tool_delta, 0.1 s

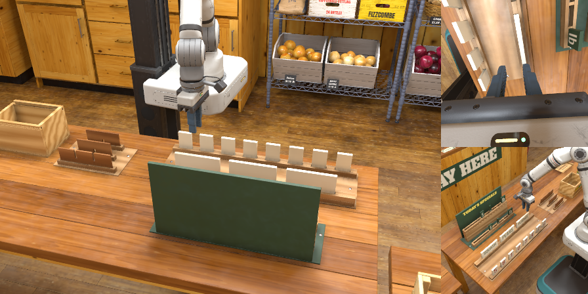R -86 703 1171, 1 100 0, -38 1 -93, 26. Base. Camera 885, -1 55 83, 100 2 0

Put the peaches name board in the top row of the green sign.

R492513533499499490500
